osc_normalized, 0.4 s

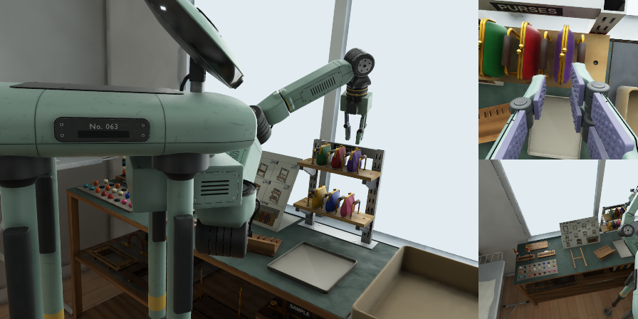R 750 263 1182, 28 27 -92, 60 -80 -5, 25. Base. Camera -20 -711 1354, 35 91 -23, 94 -35 6

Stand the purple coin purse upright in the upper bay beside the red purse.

[-0.338, -0.206, 0.082, 0.123, -0.203, -0.001, 0.00, 0.000, 0.000, 0.000]
